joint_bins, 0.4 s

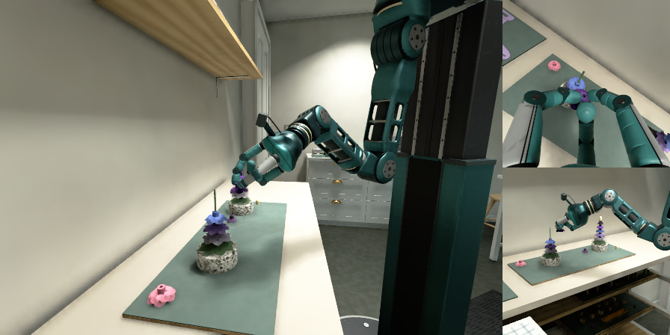R joints -10 1 126 27 -66 98, 543 89 1025, 78 -11 -61, -21 -97 -9, 17, tips 0 -17 142, 9 5 152, 19 -11 99. Torso joints 736. Camera 628 578 1149, -22 -96 -18, -97 22 -1

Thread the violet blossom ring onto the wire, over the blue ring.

133 138 129 131 117 129 3 128 128 128 128 128 128 128 128 128 128
